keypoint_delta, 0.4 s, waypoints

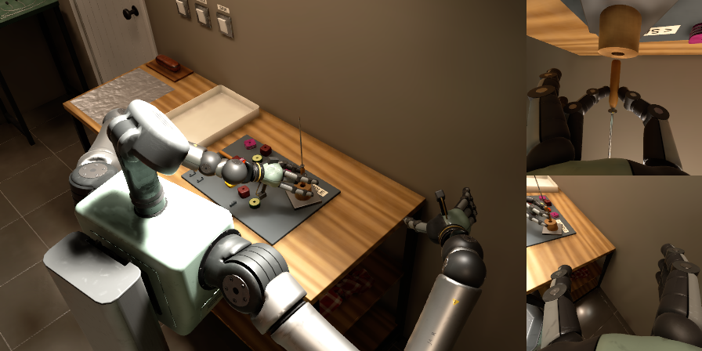R 331 932 881, 8 42 91, 94 -33 6, 126, tips 0 -75 145, 23 74 147, 0 74 147, -23 74 147. L 15 1123 1267, 84 41 35, -39 0 92, 8, tips 0 14 145, 23 -81 144, 0 -13 146, -23 -81 144. Base. Camera 1249, -6 66 75, 100 9 0

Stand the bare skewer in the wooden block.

R500500500500500500500500500 L497514501504499492498498507t500489495i500500500m500516494r500500500 B500500500
